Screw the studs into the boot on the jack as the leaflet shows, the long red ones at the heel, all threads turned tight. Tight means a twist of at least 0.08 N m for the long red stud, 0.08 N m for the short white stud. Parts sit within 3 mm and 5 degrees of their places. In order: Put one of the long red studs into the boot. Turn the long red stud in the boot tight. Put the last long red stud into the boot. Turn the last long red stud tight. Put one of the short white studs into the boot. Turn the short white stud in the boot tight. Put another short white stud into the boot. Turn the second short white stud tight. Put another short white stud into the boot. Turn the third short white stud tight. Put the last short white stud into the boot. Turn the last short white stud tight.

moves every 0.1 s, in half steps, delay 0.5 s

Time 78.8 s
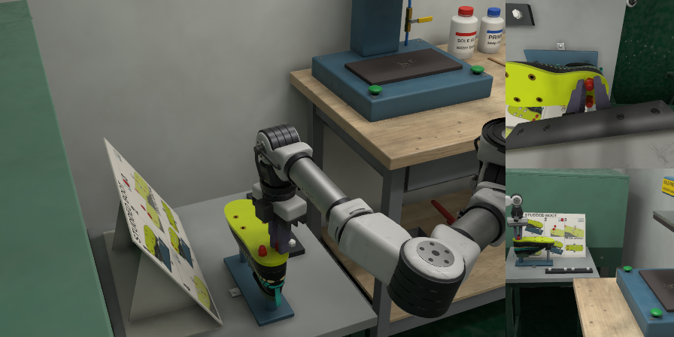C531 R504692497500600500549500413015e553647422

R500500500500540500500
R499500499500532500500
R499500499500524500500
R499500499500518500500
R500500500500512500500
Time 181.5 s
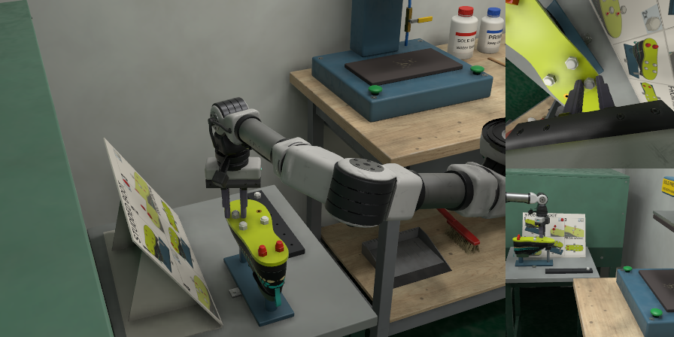C531 R482692525500600500400500503022e534629450

R500500500500550500500
R500500500500600500500
R500500500500626500500
R500500500500626500500
R500500500499628501500
R499500499499628501500
R499500499499628501500
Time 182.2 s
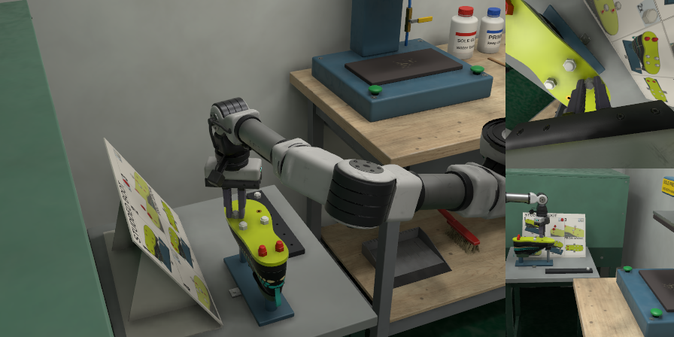C531 R482692525500600500403500524015e533630450

R499500499499628501500
R499500499499628501500
R499500499500628503500
R499500499501628501500e496522498
R499500499499628501500
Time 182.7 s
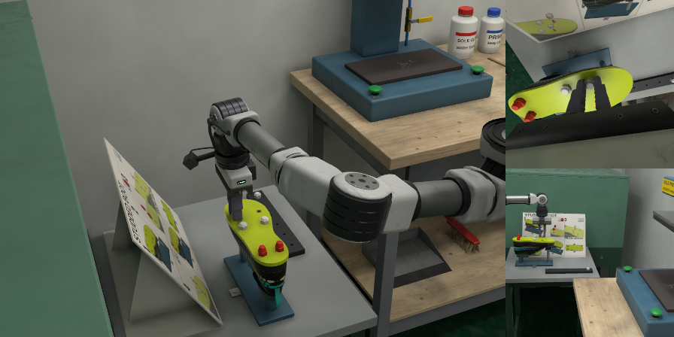C531 R482692525500600500479500598015e532635450

R499500499499628501500
R499500499500628500500
R499500499501628501500
R499500499500628503500
R499500499500628503500
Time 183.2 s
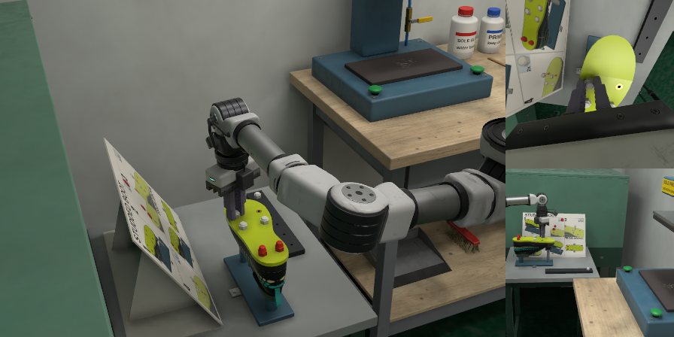C531 R482692525500600500571500570015e531640449

R499500499499628501500
R499500499499628501500
R499500499500628503500
R499500499500628503500
R499500499499624501500
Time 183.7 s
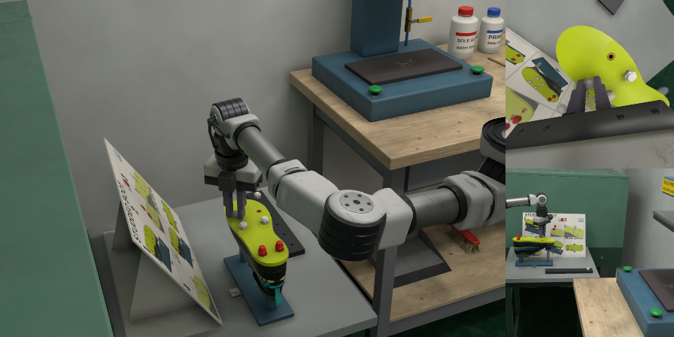C531 R482692525500600500590500456015e531644449

R499500499499604501500
R499500499500578500511
R500500497500552500500
R500500497499532501500
hold
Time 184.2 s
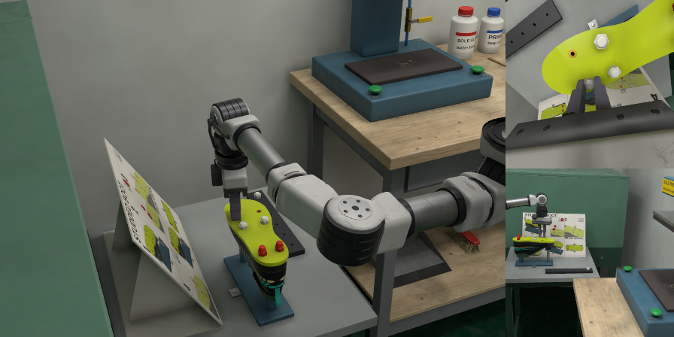C531 R482692525500600500499500400015e530646449

R500500500500504500500
hold
hold
hold
hold
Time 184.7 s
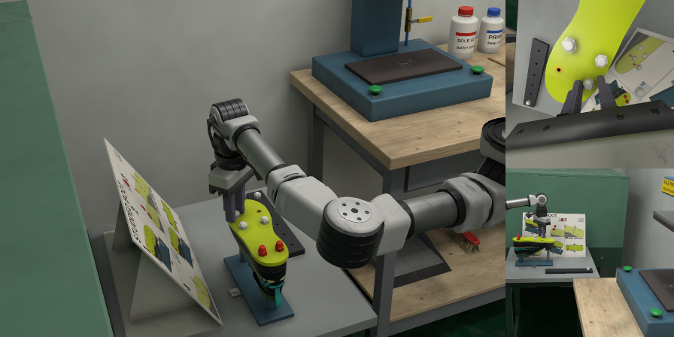C531 R482692525500600500449500414026e530647449

R500500500500452500500e499506501
R500500500500404500500
R501500501500378500500
R500500500500378500500
R500500500500376500500
R500500500501376499500
R500500500501376499500
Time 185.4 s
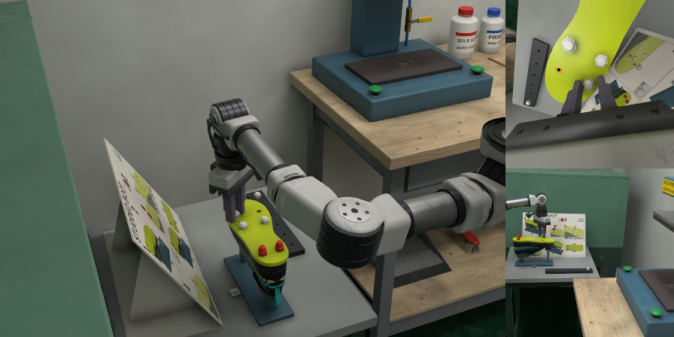C531 R482692525500600500457500410026e530647449

R500500500501378499500
R500500500500378500500
R500500500500376500500
R500500500500376500500e500492503
R500500500501376499500
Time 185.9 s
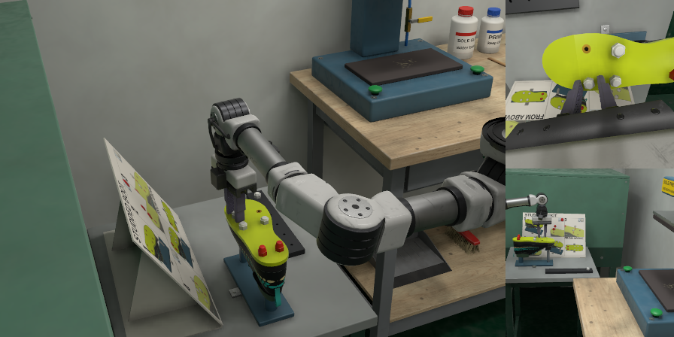C531 R482692525500600500559500419026e530645449

R500500500501378499500
R500498500500376500500
R500498500500376500500
R500500503500378500500
R500502500501378499500
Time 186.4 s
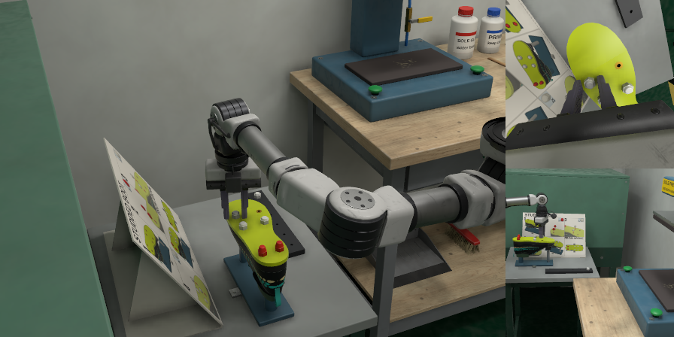C531 R482693525500600500599500514026e531642449

R500500500500380500500e501490501
R500500500500400500500
R501500501500424500474
R500500500500450500500
R500500500500470500500
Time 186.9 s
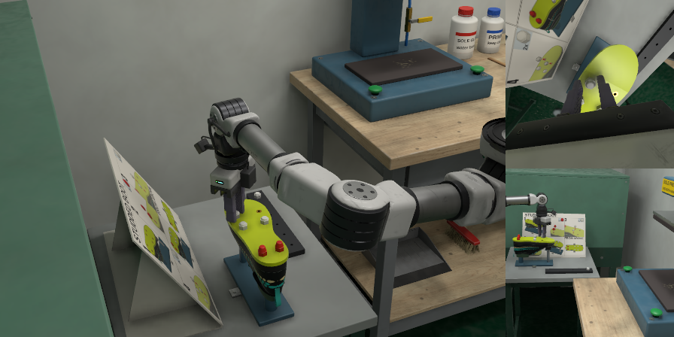C531 R482692525500600500535500594026e532638449

R500500500500486500500
hold
hold
hold
hold
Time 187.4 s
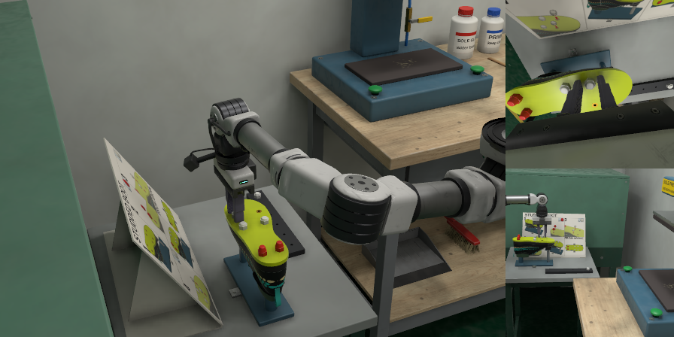C531 R482693525500600500458500591026e532636449

hold
R500500500500544500500
R500500500500590500500
R500500500500614500500
R499500499500616500500
R499500499500616500500
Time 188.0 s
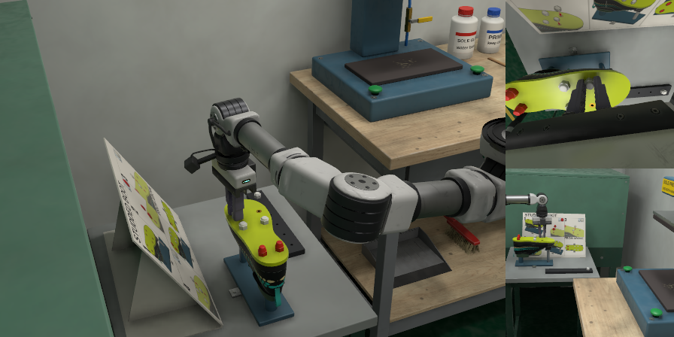C531 R482693525500600500452500588015e532635449

R499500499499618501500
R499500499499618501500
R499500499499616501500
R499500499499616501500
R499500499500616503500
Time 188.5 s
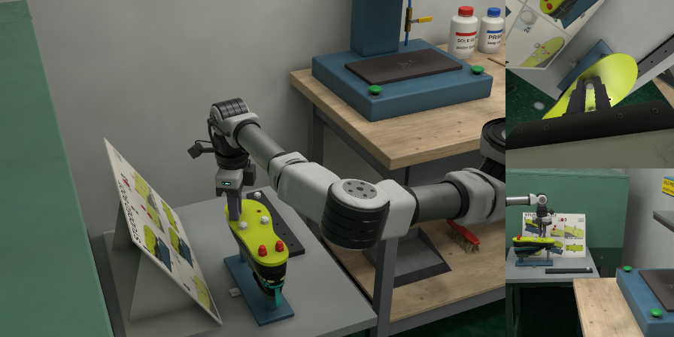C531 R482693525500600500520500598015e532638449

R499500499501616501500
R499500499499616501500
R499500499499616501500
R499500499499618501500
R499500499499618501500
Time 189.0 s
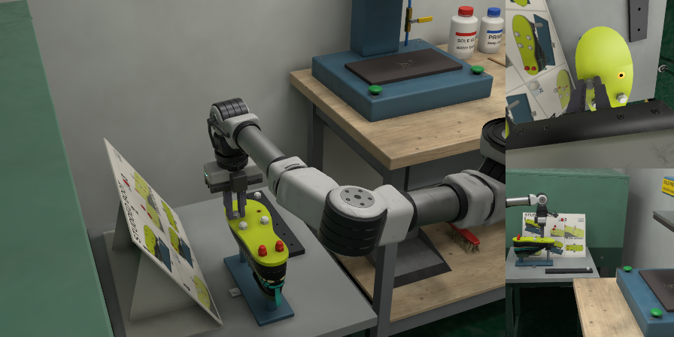C531 R482693525500600500597500524015e531642449

R499500499501616501500
R499500499501606501500
R499500499500598503500
R499500499500586503500
R499500499499574501500
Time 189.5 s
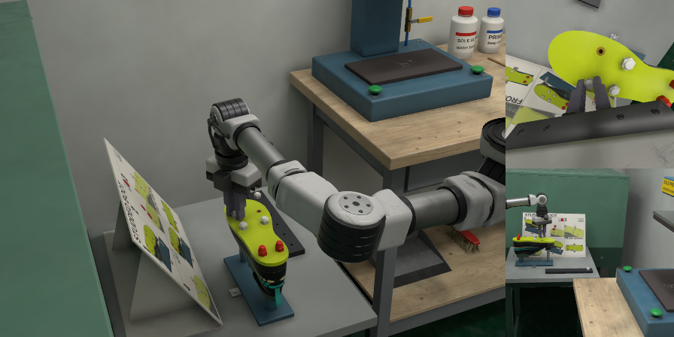C531 R482693525500600500571500429015e530644449

R499500499499560501500
R499500499499550501500e499508501
R499500499499540501500
R499500499500532500500
R499500499500524500500
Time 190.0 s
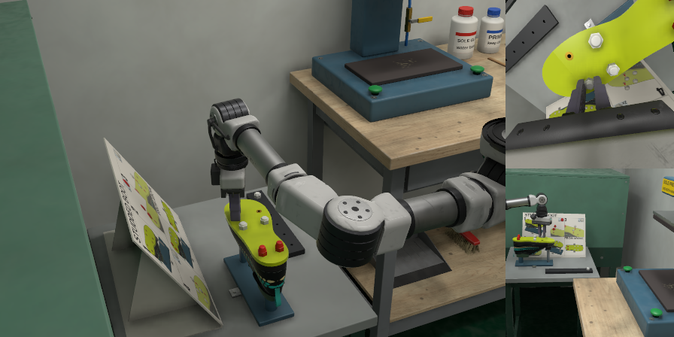C531 R482693525500600500493501400015e530646449

R499500499499518501500
hold
R499500499501504501500
hold
hold
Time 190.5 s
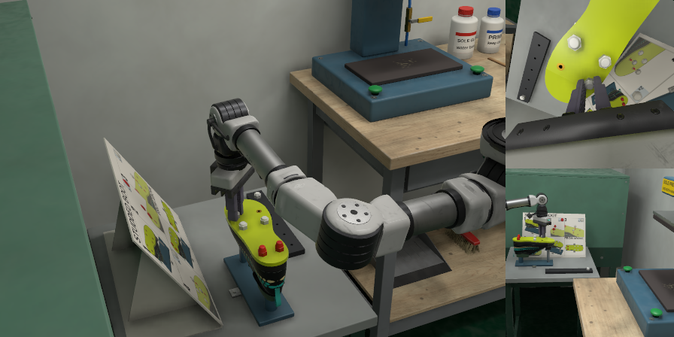C531 R482693525501600500456501410015e530648449

R499500499500500500511
hold
hold
hold
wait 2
R500496500500498500500
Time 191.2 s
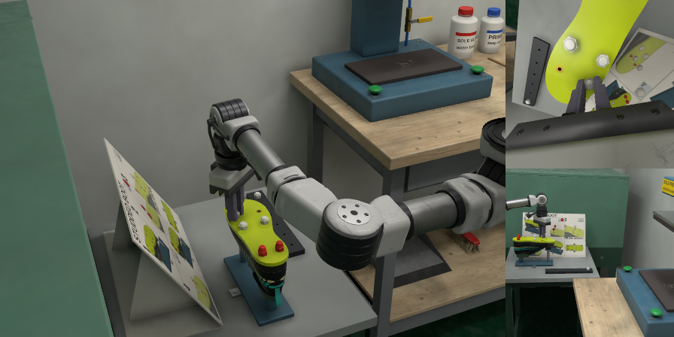C531 R482693525500600500450501413015e530648449

R500482500500486500500
R501466504500468500500
R505454523500450500500e499444517
R508452544500434500500e494434532
R512464573500420500500
R515480594501410499500
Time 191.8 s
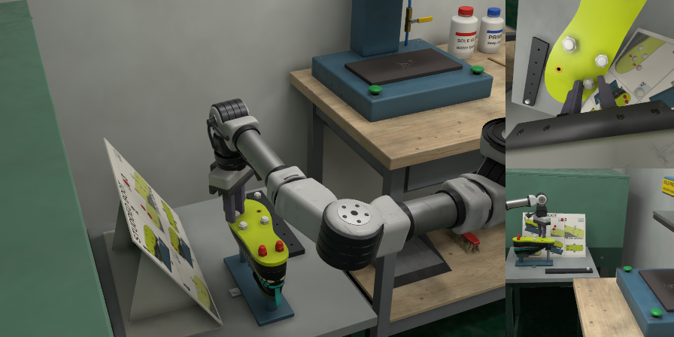C531 R482692525500600501451501413026e530648449

R515494606501406499500
R516504607499404499500
R516516604500404500500
R515530603500404500500
R514542596501404499500
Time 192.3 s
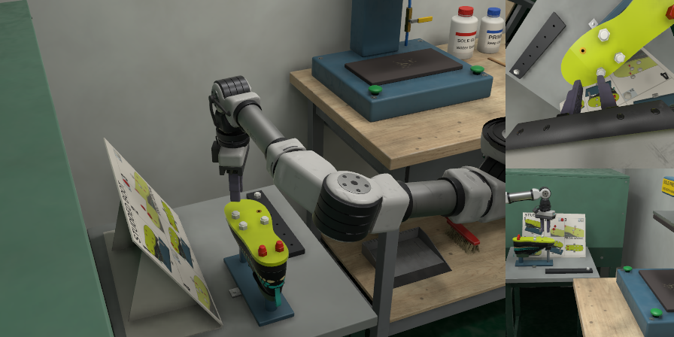C531 R483683533500600500495500400026e529637455

R514550593501404499500
R513558588501404501500
R513560588501404501500
R513562588500404500500
R513562588501404499500
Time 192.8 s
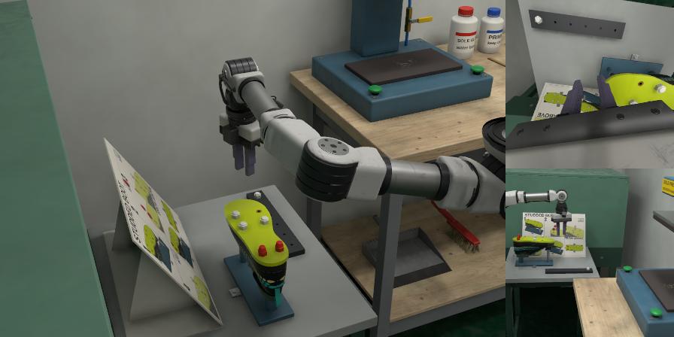C531 R487685559500600499571500430026e523633477

R513564586500404500500
R512566578500406500500
R508566563500420500500
R505564544501438501500
R503552521501462501500
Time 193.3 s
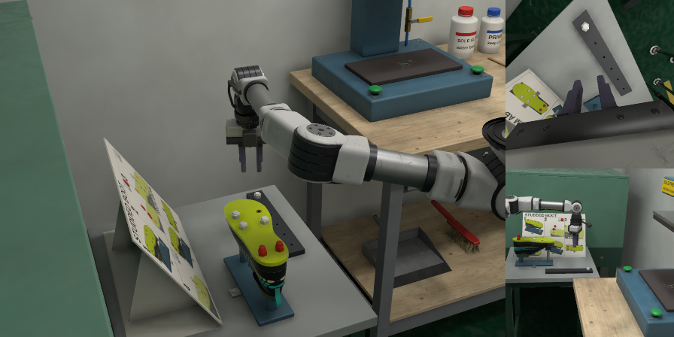C531 R490699582500600499600500506026e521638497

R502538509501480501500
R499520501
hold
R500500500
hold
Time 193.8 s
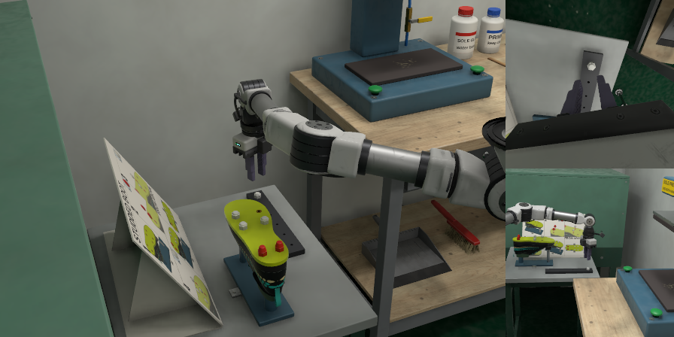C531 R492714599501600499573500568026e522646515

hold
R500518500
R500534500
R500542500
R497532500
R497524500
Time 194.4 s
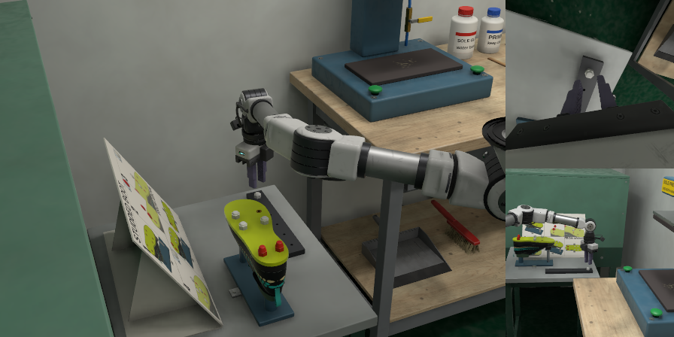C531 R493721601500600500564500577026e522648517

R500520500
R500514500
R500510500
hold
hold
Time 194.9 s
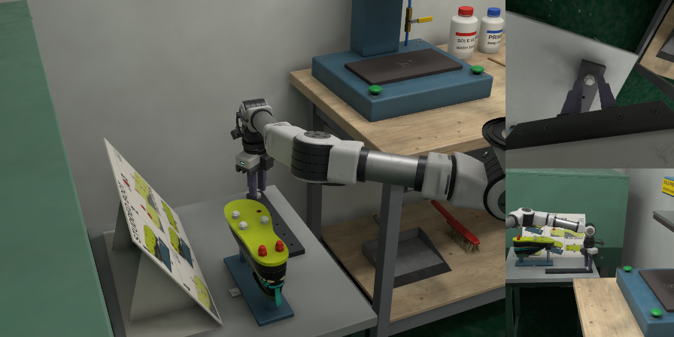C531 R492728601500600500564500577026e522652517

R500500500500500500474
hold
hold
hold
hold
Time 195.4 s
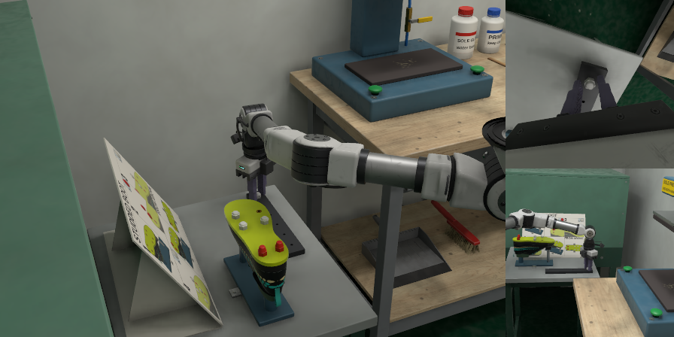C531 R493731601500600500564500577026e522653517

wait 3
R500480500500488500500
R500458497500474500500
R499436484500460500500
R502426469499450499500
R501414450499438499500
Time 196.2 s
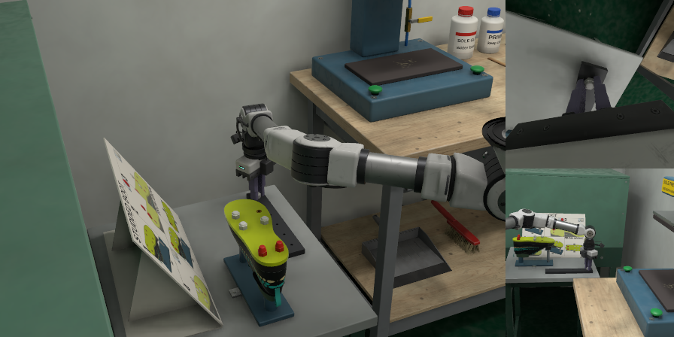C531 R493731601500600500564500577015e522653517

R502406436501430499500
R502404428501426499500
R502406425499426499500
R504408427499426499500
R502410422499426499500
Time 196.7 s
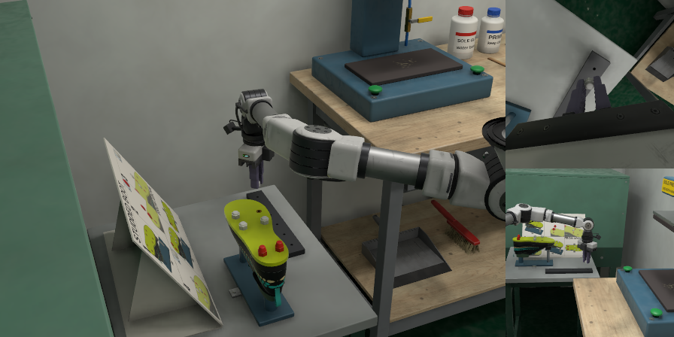C531 R492720598500600500542501591015e522647513

R503420414500424497500e514460420
R502434404500424497500e511484411
R500458392499426499500e511508399
R500478384499426499500e519504396
R502496380499426499500e529494395
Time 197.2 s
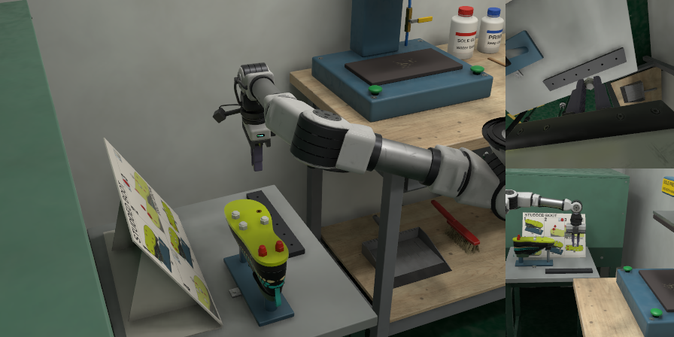C531 R493694579499600500474500597015e522630495

R502504383499428499500
R501508397499438499500
R500510414500450497500
R502514439500468500500
R502516460500484500500
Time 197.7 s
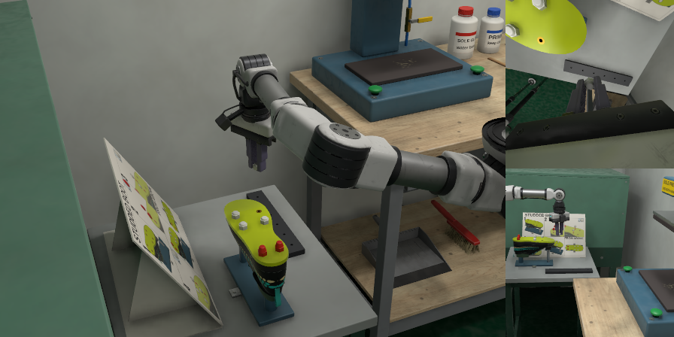C531 R494682553500600500420500560015e527625471

R501512480
hold
hold
hold
R499512501500496500500
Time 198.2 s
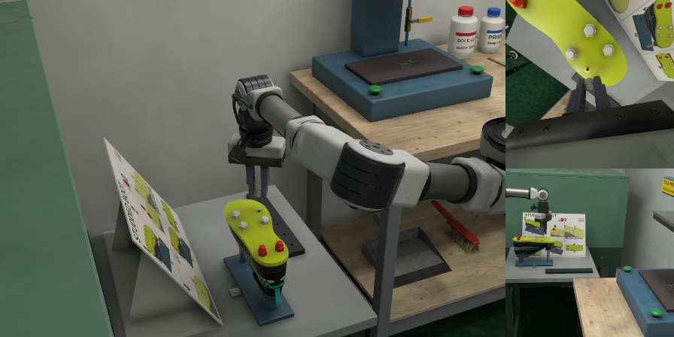C531 R494684531500600500402500521015e536622451

R499524501500494500500
R499528501500494500500
R500524500500496500500
R500518500
R500514500
R501510501
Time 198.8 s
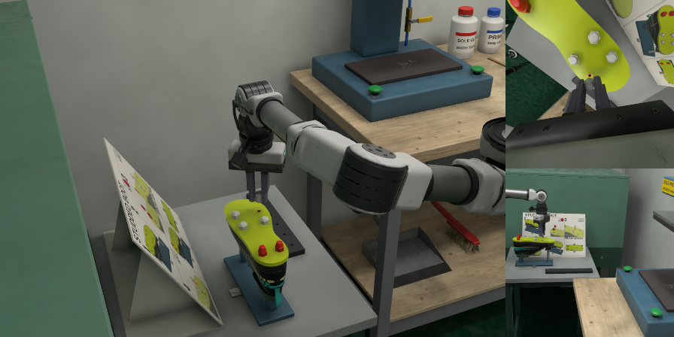C531 R494687530500600500402500518015e537622449

R501508501
R500506500
hold
hold
R499504499500550500500
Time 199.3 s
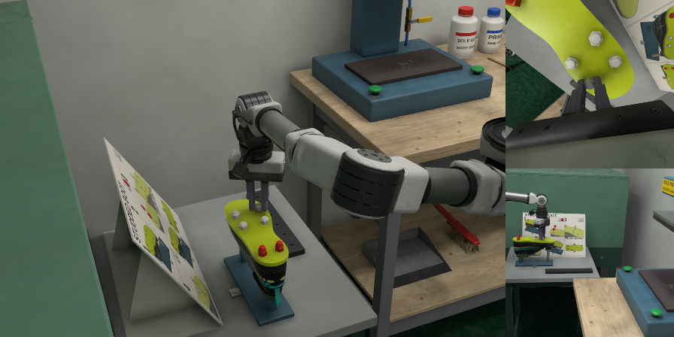C531 R494692530501600500401500516015e536625449

R499504499500600500500
R499504499500626500500
R499504499500628500500
R499504499500628500500
R499504499500628500500e492536497
R499502499500630503500
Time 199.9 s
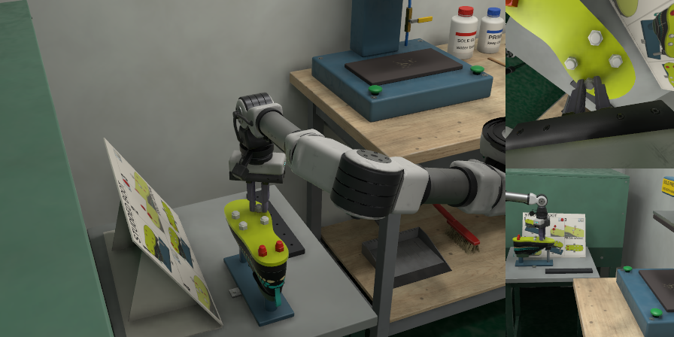C531 R494692530500600500404500526015e535626449

R499502499501630501500
R499502499500630500500
R499502499499628501500
R499502499499628501500
R499502499500628500500
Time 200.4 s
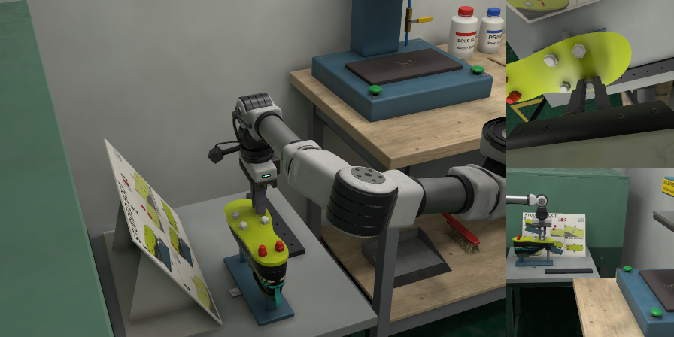C531 R494692530501600500469500595015e533633448

R499502499500628500500
R499502499501628501500
R499502499501628501500
R499502499500628503500
R499502499499628501500
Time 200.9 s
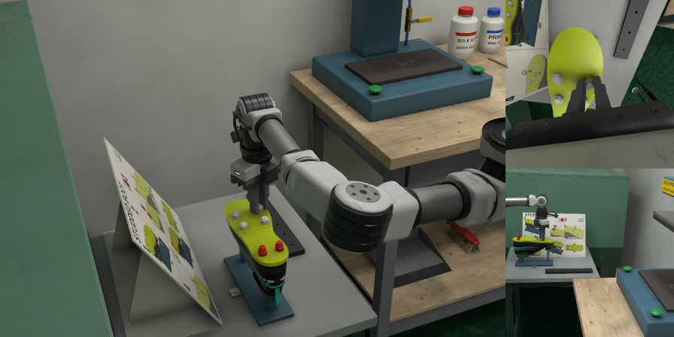C531 R494692530500600500580500560015e532639448

R499502499499628501500
R499502499499628501500
R499502499499628501500
R499502499499628501500
R499502499500624503500
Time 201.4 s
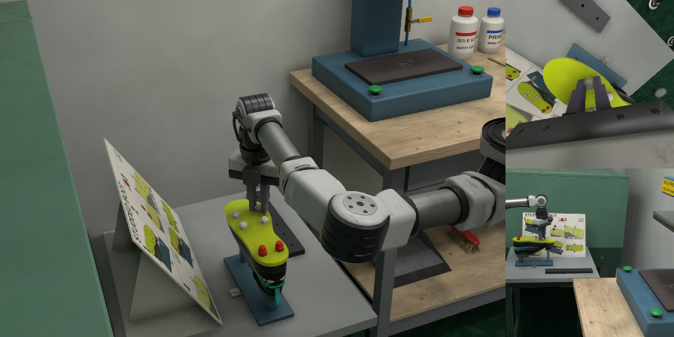C531 R494692530500600500589500454015e532644448

R499502499501604501500
R499502499500578500511
R499502499499550501500
R499502499499530501500
R499502499500514500500
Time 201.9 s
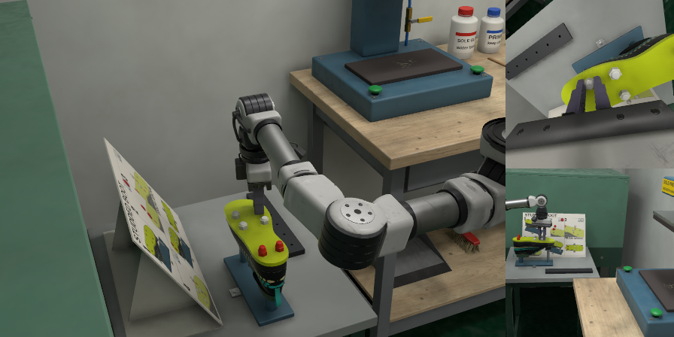C531 R494692530500600500497500400015e531647448

R500500500
hold
hold
hold
hold
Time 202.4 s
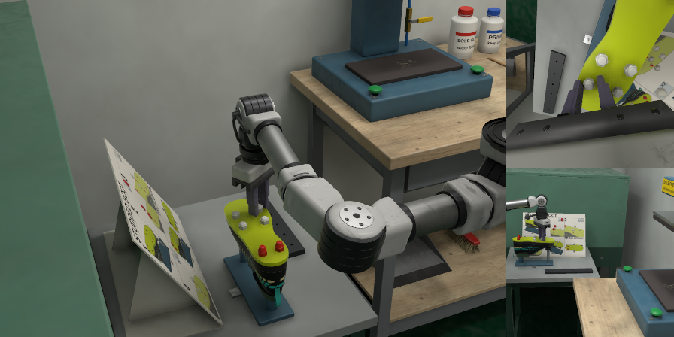C531 R494692530500600500439500421026e531648448

R501500501500450500500e506470495
R501500501500400500500
R500498500500374500500
R500500500501374499500
R499500499501372499500
R499500499500372500500
R500498500500372500500
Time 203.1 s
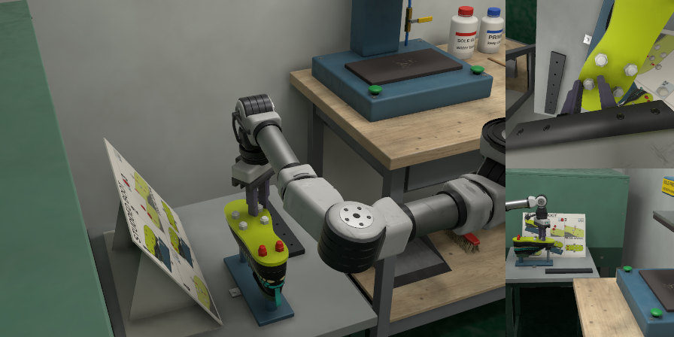C531 R494692530500600500439500421026e531647448

R501500501501372499500
R500500500501372499500
R500498500500372500500
R500498500500372500500
R500500500500372500500e503488500
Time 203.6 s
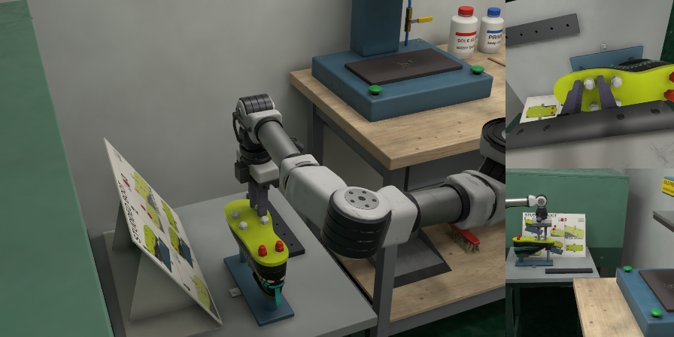C531 R494692530500600500551500414026e532640448

R500500500501372499500
R500500500501372499500
R500498500500372500500
R500500500500372500500
R501500501500372500500
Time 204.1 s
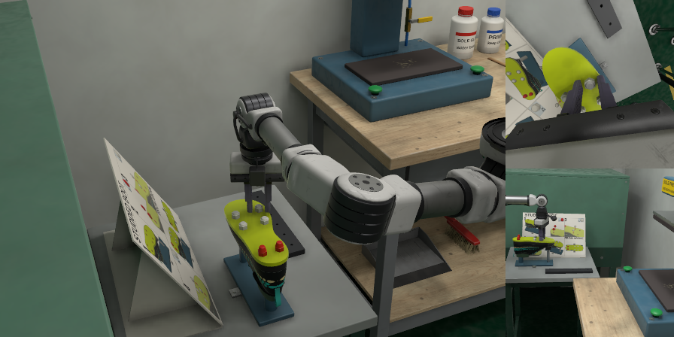C531 R494692530500600499600500498026e533634448

R500500500500372500500e507474505
R501498501501372499500e504488502
R500500500501372499500e501498499
R500500500500372500500e497510497
R500500500500376500500
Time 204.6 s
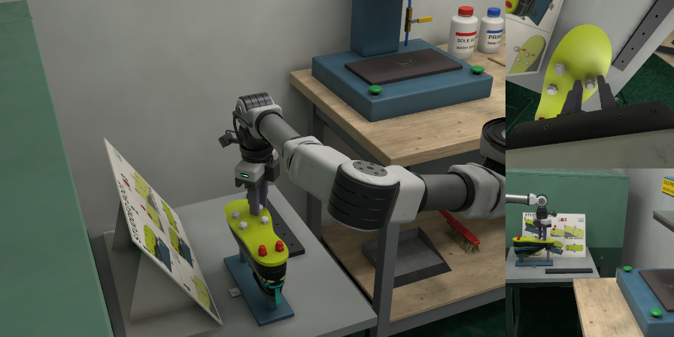C531 R494692530500600500535500594026e534629449

R500500500500396500500
R500500500500422500474
R501500501500450500500
R500500500500470500500
R500500500500486500500
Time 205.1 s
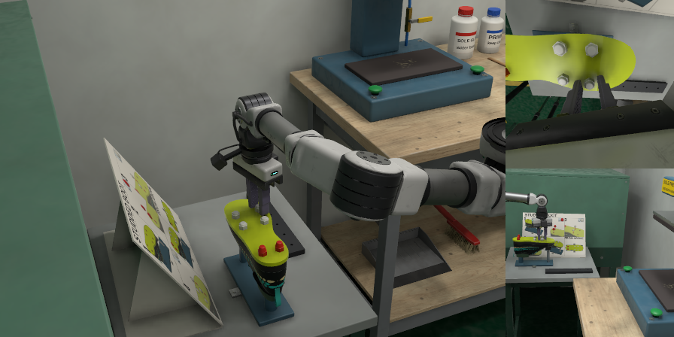C531 R494692530500600500431500572026e535626449

hold
hold
hold
hold
R500500500500550500500e495522494
